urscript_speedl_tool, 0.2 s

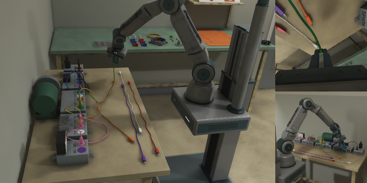R -100 658 1600, -10 87 49, -93 -26 26, 11. Base. Camera 1580, 2 48 88, 100 -5 0

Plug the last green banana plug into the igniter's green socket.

speedl(in_tool([0.002, 0.051, -0.136, 0.04, 0.44, 0.57]), a=5)
rq_move(255)
set_base([0.000, 0.000, 0.00])
